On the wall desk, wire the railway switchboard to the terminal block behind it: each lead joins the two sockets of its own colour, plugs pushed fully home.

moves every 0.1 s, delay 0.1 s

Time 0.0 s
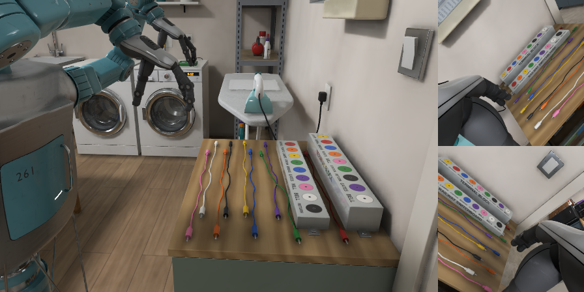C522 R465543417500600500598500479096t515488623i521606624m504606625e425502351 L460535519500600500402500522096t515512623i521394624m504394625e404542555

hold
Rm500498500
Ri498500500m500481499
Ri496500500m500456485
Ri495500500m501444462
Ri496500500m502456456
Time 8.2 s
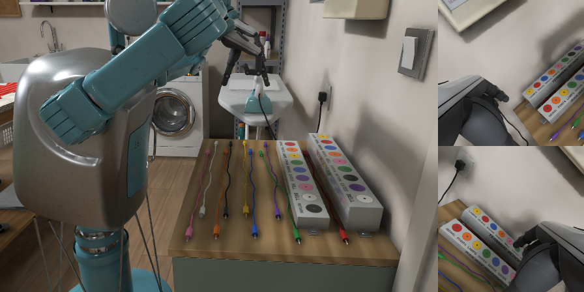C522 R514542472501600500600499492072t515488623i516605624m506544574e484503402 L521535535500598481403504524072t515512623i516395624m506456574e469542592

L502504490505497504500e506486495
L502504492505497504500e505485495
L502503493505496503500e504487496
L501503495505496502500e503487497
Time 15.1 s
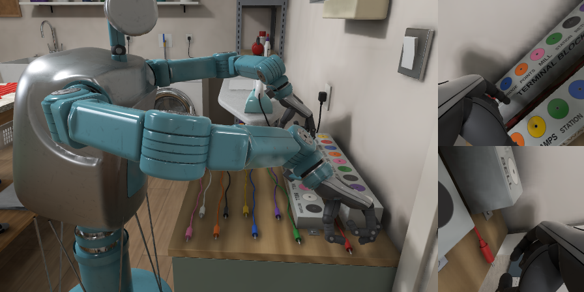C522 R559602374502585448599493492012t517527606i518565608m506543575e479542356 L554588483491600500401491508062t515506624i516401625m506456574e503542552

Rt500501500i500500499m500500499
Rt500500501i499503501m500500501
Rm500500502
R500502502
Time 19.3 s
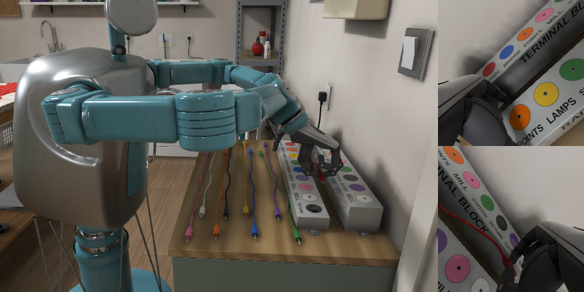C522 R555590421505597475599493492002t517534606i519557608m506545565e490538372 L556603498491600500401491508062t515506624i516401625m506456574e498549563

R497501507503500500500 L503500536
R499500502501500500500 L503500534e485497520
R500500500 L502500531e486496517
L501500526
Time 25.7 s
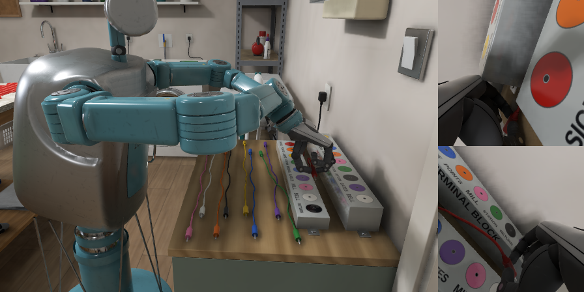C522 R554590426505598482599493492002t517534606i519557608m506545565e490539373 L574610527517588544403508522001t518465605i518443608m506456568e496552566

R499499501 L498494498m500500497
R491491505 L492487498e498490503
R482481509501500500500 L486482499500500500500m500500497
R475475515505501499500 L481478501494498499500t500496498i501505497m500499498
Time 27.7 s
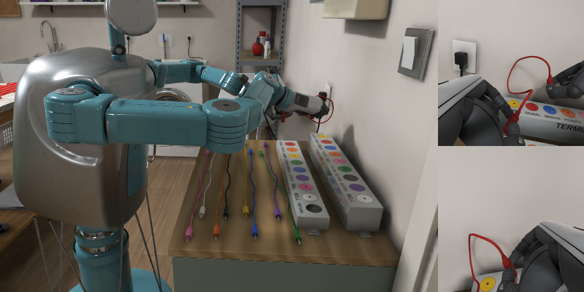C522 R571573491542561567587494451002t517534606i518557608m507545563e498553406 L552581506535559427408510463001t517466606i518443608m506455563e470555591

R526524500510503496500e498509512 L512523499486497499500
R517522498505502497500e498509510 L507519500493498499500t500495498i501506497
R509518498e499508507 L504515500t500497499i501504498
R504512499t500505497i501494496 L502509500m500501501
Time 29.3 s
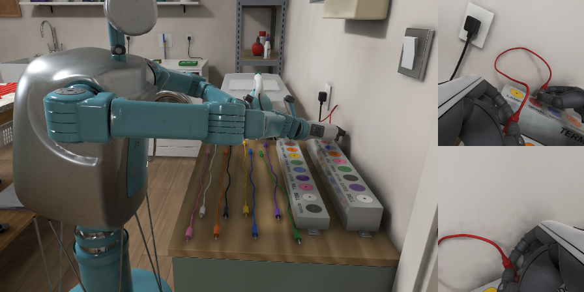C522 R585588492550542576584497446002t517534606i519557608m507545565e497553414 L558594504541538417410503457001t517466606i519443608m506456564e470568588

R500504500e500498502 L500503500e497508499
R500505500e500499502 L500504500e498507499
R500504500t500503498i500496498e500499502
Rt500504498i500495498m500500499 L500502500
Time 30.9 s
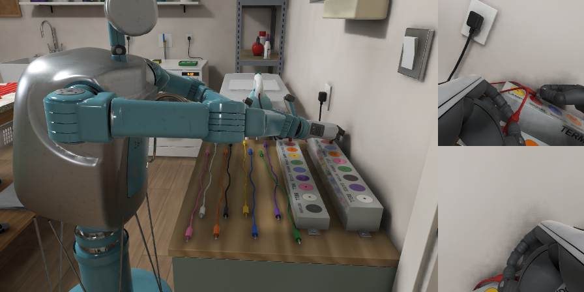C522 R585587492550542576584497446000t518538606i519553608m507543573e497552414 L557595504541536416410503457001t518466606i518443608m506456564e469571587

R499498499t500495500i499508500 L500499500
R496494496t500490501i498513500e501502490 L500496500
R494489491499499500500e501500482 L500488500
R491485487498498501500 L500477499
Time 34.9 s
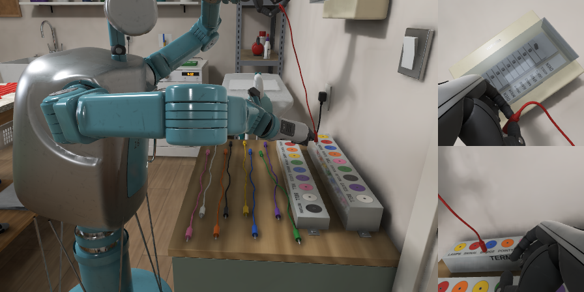C522 R547581461523561576596500471010t517529606i518565608m507544575e486535367 L542496499568569477430571505001t517466606i518443608m506456565e482517574

hold
hold
hold
hold
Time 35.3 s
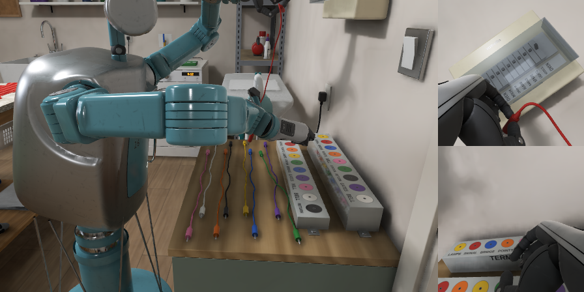C522 R547581461523561576596500471010t517529606i518565608m507544575e486535367 L542496499568569477430571505001t517466606i518443608m506456565e482517574

hold
hold
hold
hold
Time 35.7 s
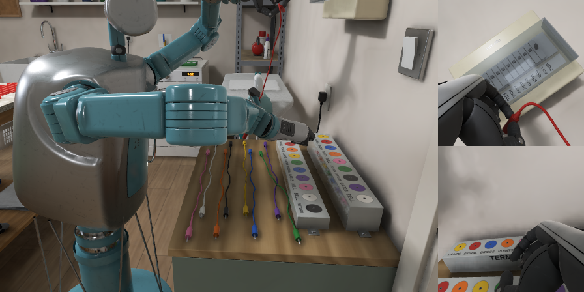C522 R547581461523561576596500471010t517529606i518565608m507544575e486535367 L542496499568569477430571505001t517466606i518443608m506456565e482517574

hold
hold
hold
hold
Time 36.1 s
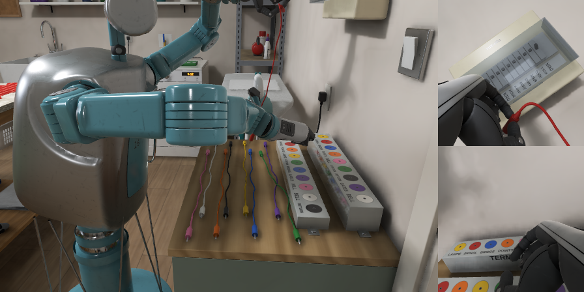C522 R547581461523561576596500471010t517529606i518565608m507544575e486535367 L542496499568569477430571505001t517466606i518443608m506456565e482517574

hold
hold
hold
hold
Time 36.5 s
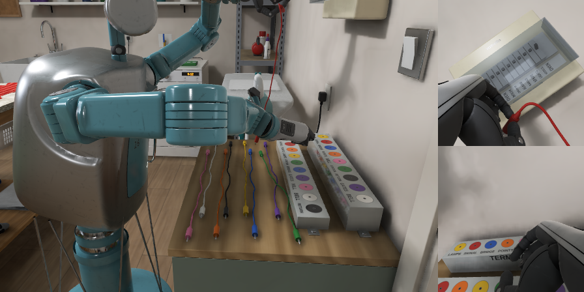C522 R547581461523561576596500471010t517529606i518565608m507544575e486535367 L542496499568569477430571505001t517466606i518443608m506456565e482517574

hold
hold
hold
hold
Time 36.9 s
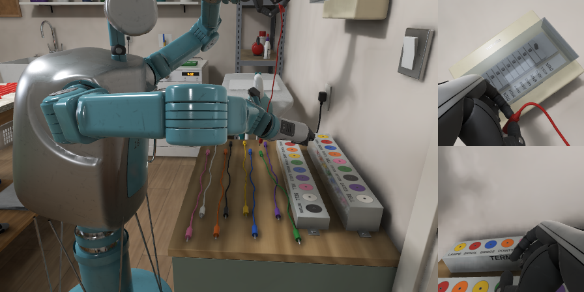C522 R547581461523561576596500471010t517529606i518565608m507544575e486535367 L542496499568569477430571505001t517466606i518443608m506456565e482517574

hold
hold
hold
hold
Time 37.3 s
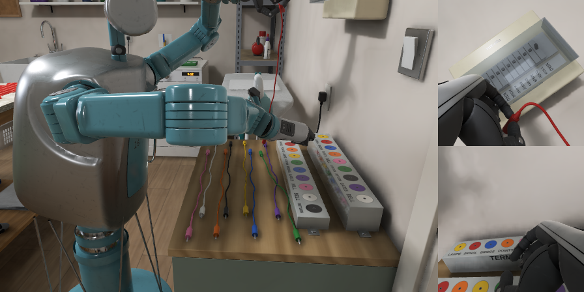C522 R547581461523561576596500471010t517529606i518565608m507544575e486535367 L542496499568569477430571505001t517466606i518443608m506456565e482517574

hold
hold
hold
hold
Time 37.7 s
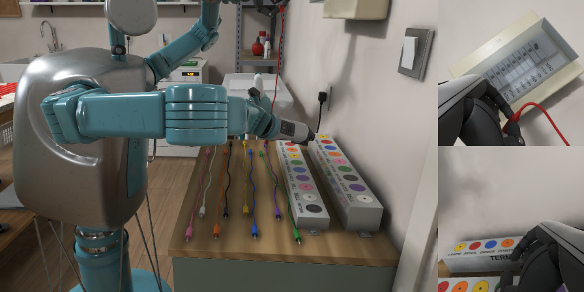C522 R547581461523561576596500471010t517529606i518565608m507544575e486535367 L542496499568569477430571505001t517466606i518443608m506456565e482517574

hold
hold
hold
hold
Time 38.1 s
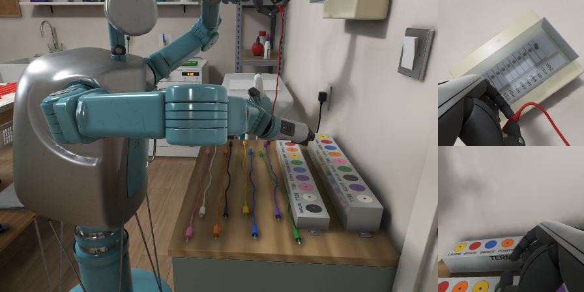C522 R547581461523561576596500471010t517529606i518565608m507544575e486535367 L542496499568569477430571505001t517466606i518443608m506456565e482517574

hold
hold
hold
hold
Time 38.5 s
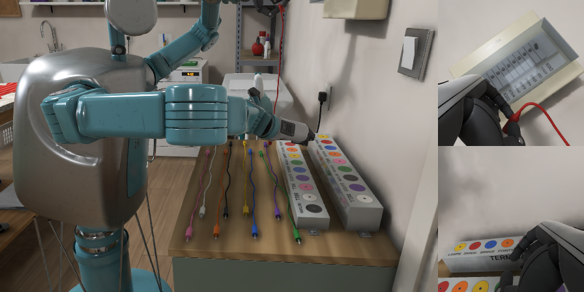C522 R547581461523561576596500471010t517529606i518565608m507544575e486535367 L542496499568569477430571505001t517466606i518443608m506456565e482517574

hold
hold
hold
hold
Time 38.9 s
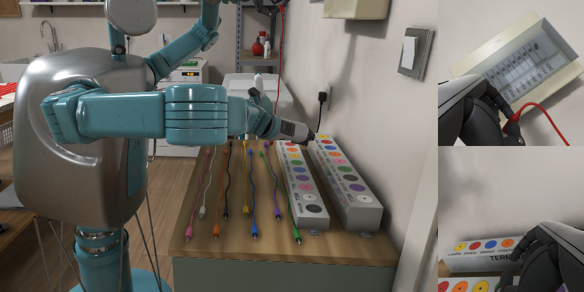C522 R547581461523561576596500471010t517529606i518565608m507544575e486535367 L542496499568569477430571505001t517466606i518443608m506456565e482517574

hold
hold
hold
hold
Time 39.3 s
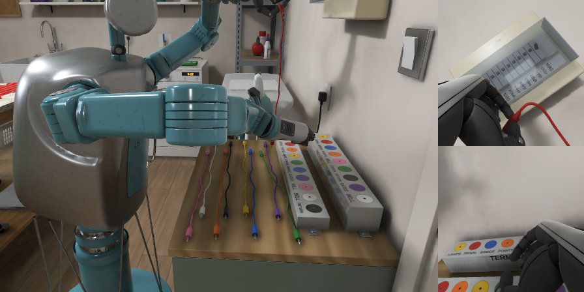C522 R547581461523561576596500471010t517529606i518565608m507544575e486535367 L542496499568569477430571505001t517466606i518443608m506456565e482517574

hold
hold
hold
hold
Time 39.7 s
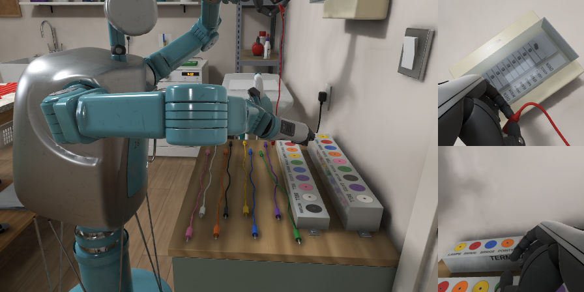C522 R547581461523561576596500471010t517529606i518565608m507544575e486535367 L542496499568569477430571505001t517466606i518443608m506456565e482517574

hold
hold
hold
R499500500
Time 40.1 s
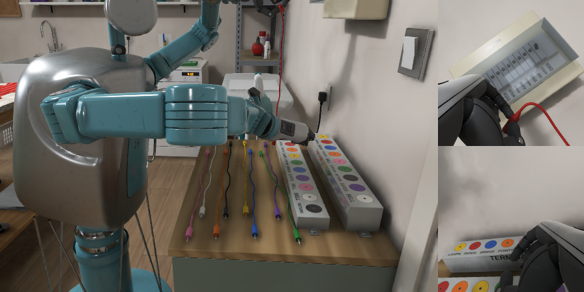C522 R547581461523561576596500471010t517529606i518565608m507544575e486535367 L542496499568569477430571505001t517466606i518443608m506456565e482517574

R493501500 L496501500
R486501500 L492501500
R481500500 L489501500
R479501500 L488502500e494496503
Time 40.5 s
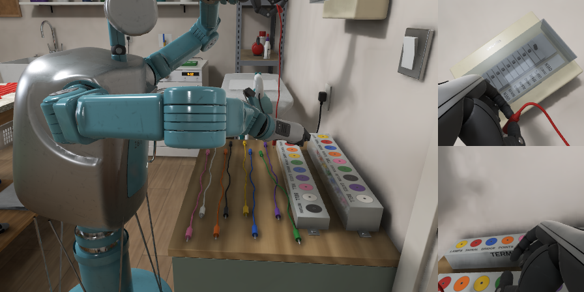C522 R544581461523561576596500471010t517529606i518565608m507544575e485536366 L540497499568569477430571505001t517466606i518443608m506456565e482517574

R478502500 L488503499
R478503500 L488504499
R478504500 L488505499
R477505501e499502498 L489506500
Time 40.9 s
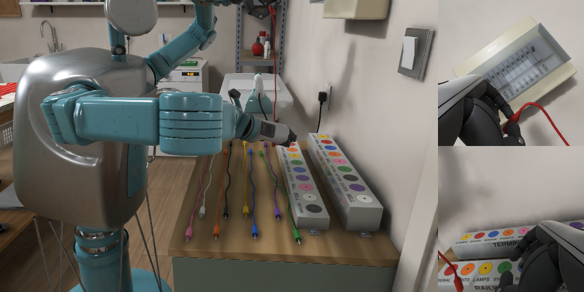C522 R533582461523561576596500471010t517529606i518565608m507544575e484538363 L534499498568569477430571505001t517466606i518443608m506456565e480516576

R478506502 L489506500
R479508503 L490507500500500501500
R481509503 L492508499
R484510504 L494509499
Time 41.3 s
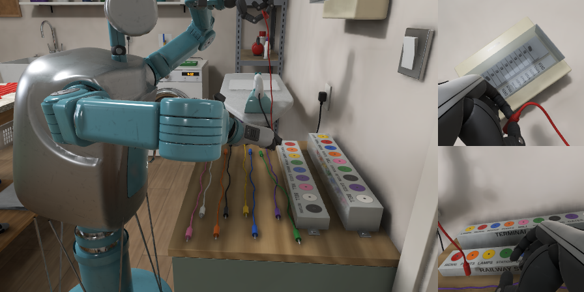C522 R525585462523561576596500471010t517529606i518565608m507544575e484539363 L530501498568570477429571505001t517466606i518443608m506456565e479517577

R487511504 L496509500
R489512506499499500500e504515505 L497508500
R491509510500498500500e499544500 L499506500
R495507506500499500500e489574495 L500505500
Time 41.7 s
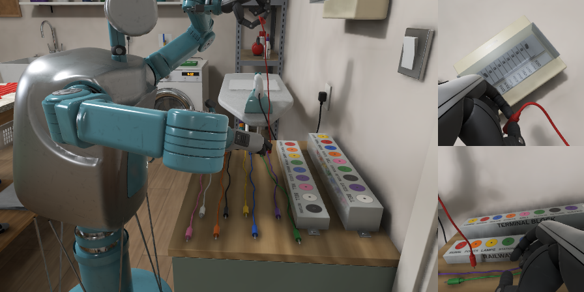C522 R519589464522561576596500472010t517529606i518565608m507544575e486544364 L529505498568570477429571505001t517466606i518443608m506456565e479518578

R500506496500501500500e483565494 L500504500
R502504494500502500500e489531497
Re497508499
R500500501500500500500
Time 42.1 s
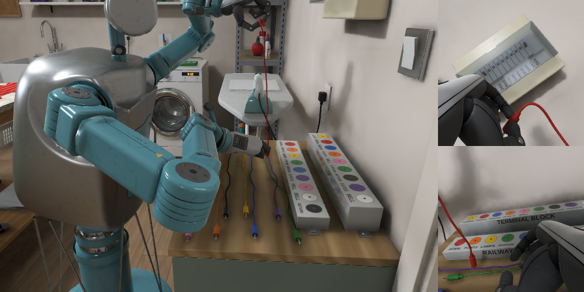C522 R519591464523561576596500471010t517529606i518565608m507544575e481567363 L529506498568570477429570505001t517466606i518443608m506456565e479519578

hold
hold
hold
hold
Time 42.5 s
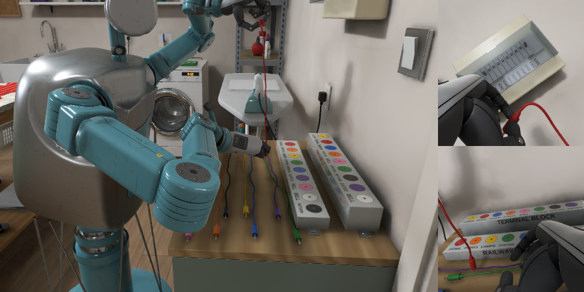C522 R519591464523561576596500471010t517529606i518565608m507544575e481567363 L529506498568570477429570505001t517466606i518443608m506456565e479519578

hold
hold
hold
hold
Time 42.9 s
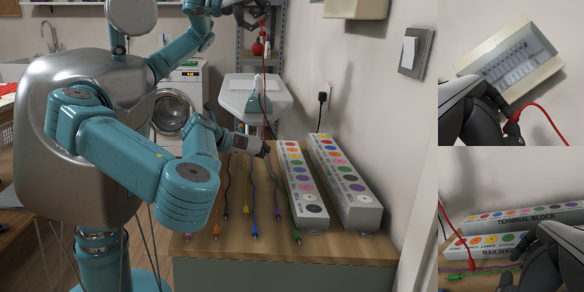C522 R519591464523561576596500471010t517529606i518565608m507544575e481567363 L529506498568570477429570505001t517466606i518443608m506456565e479519578

hold
hold
hold
hold
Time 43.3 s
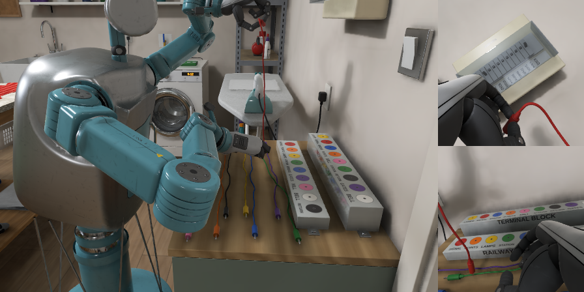C522 R519591464523561576596500471010t517529606i518565608m507544575e481567363 L529506498568570477429570505001t517466606i518443608m506456565e479519578

hold
hold
hold
hold
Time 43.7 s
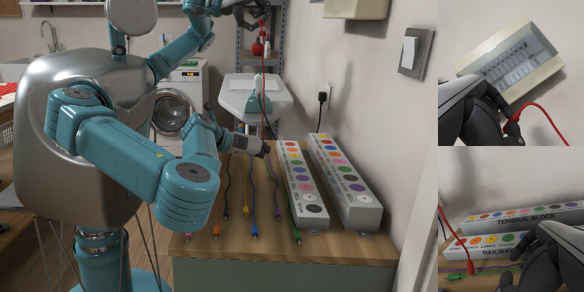C522 R519591464523561576596500471010t517529606i518565608m507544575e481567363 L529506498568570477429570505001t517466606i518443608m506456565e479519578

hold
hold
hold
hold
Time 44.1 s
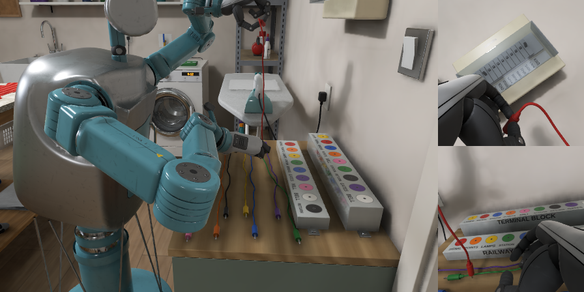C522 R519591464523561576596500471010t517529606i518565608m507544575e481567363 L529506498568570477429570505001t517466606i518443608m506456565e479519578

hold
hold
hold
hold
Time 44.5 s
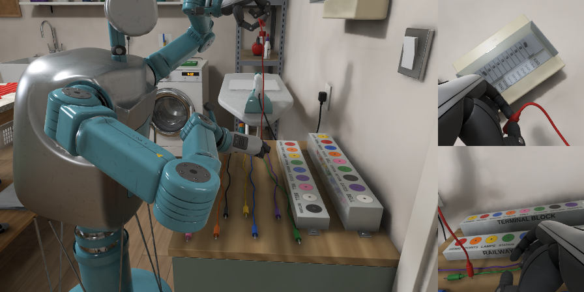C522 R519591464523561576596500471010t517529606i518565608m507544575e481567363 L529506498568570477429570505001t517466606i518443608m506456565e479519578

hold
L500501500
L500502500
hold
L500501500
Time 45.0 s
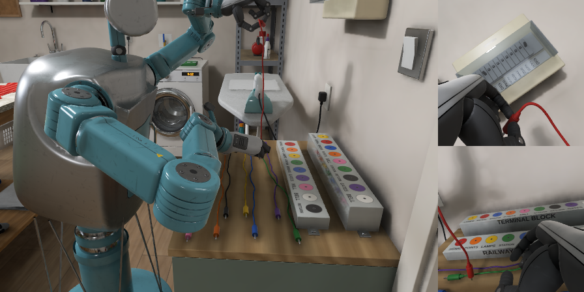C522 R519591464523561576596500471010t517529606i518565608m507544575e481567363 L529506498568570477429570505001t517466606i518443608m506456565e479519579

L500502500
hold
L500501500
hold
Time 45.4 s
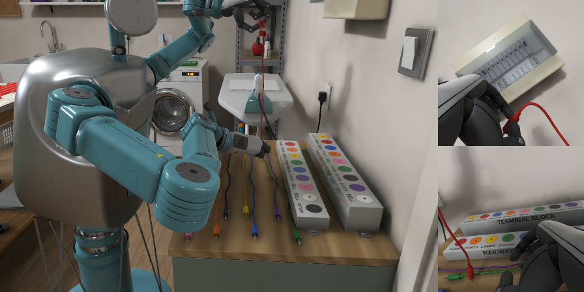C522 R519591464523561576596500471010t517529606i518565608m507544575e481567363 L529507498568570477429570505001t517466606i518443608m506456565e479519579

hold
R502503505e499511505
R503504507501500501500e500512507
Re500505504
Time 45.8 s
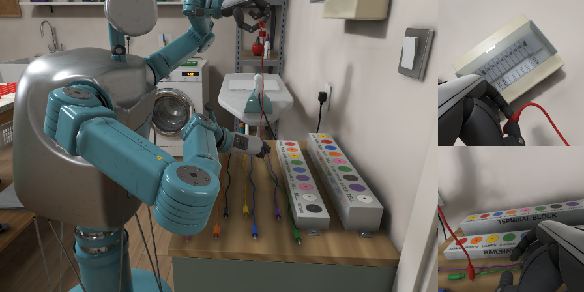C522 R520592466522561576596501471010t517529606i518565608m507544575e481570365 L529507498568570477429570505001t517466606i518443608m506456565e479519579

R501500501
hold
hold
hold
Re503492499
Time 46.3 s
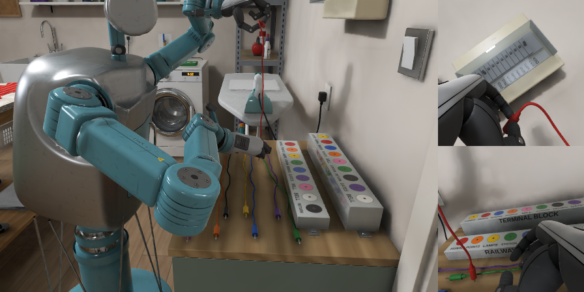C522 R520592466522561576596501471010t517529606i518565608m507544575e481570365 L529507498568570477429570505001t517466606i518443608m506456565e479519579

Re505485499
L500500500
hold
hold
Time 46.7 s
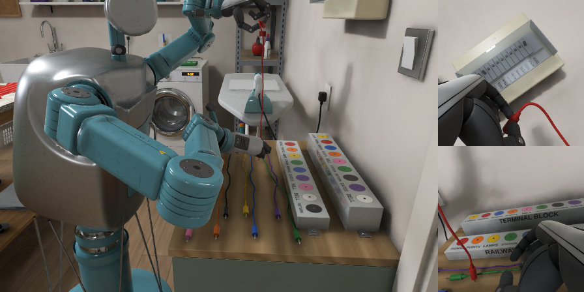C522 R520592466522561576596501471010t517529606i518565608m507544575e482566365 L529507498568570477429570505001t517466606i518443608m506456565e479519579

R503503505500499501500e500509504
R505505509e503508508
R505506511501500501500e506501510
R503504507
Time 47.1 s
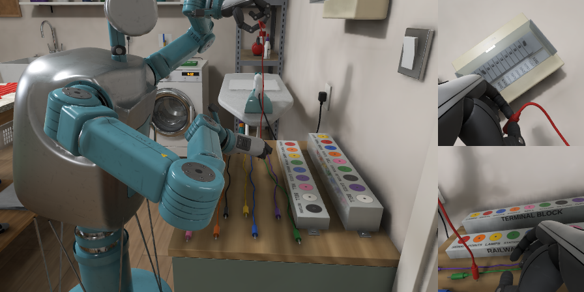C522 R521593469521561576596502472010t517529606i518565608m507544575e483568366 L529507498568570477429570505001t517466606i518443608m506456565e479519579

hold
hold
R500500500
hold
R501500501500499500500
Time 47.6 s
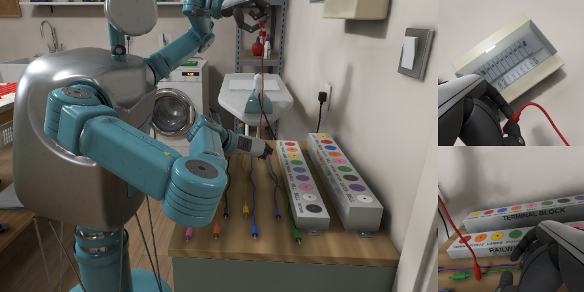C522 R522594470521561577596503472010t517529606i518565608m507544575e484568368 L529507498568570477429570505001t517466606i518443608m506456565e479519579

R504503505500495500500
R508507511500490500500
R512511516499485500500
R514512518499483499500
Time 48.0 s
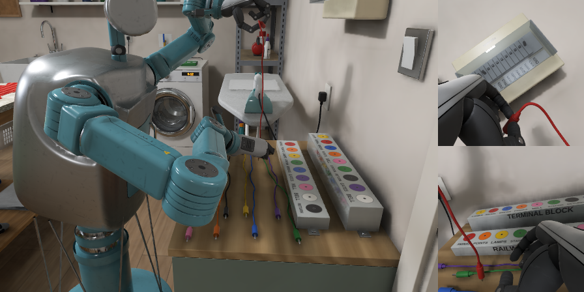C522 R523596472515561578598503479010t517529606i518565608m507544575e484567368 L529507498568570477429570505001t517466606i518443608m506456565e479519579

R512510516500485499500
R508507512500488499500
R505503506500493499500
hold
